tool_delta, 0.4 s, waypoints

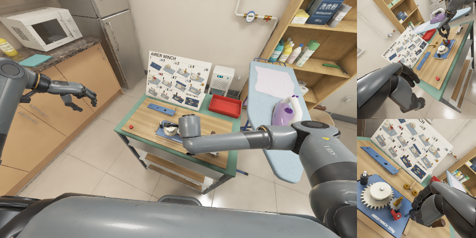R 55 528 336, 0 100 0, 32 0 95, 9, tips 16 33 123, 24 57 125, 6 61 124, -14 43 56. L -408 381 367, 0 100 0, -76 0 -65, 38, tips 17 -19 124, 26 -74 125, 6 -74 124, -13 -40 67. Camera 614, 0 79 61, 100 0 0

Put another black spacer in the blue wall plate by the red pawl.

R500500527500500500491t502510497i499494498m500495498r500500500 L500500500500500500499t500500500i500500500m500500500r500500500
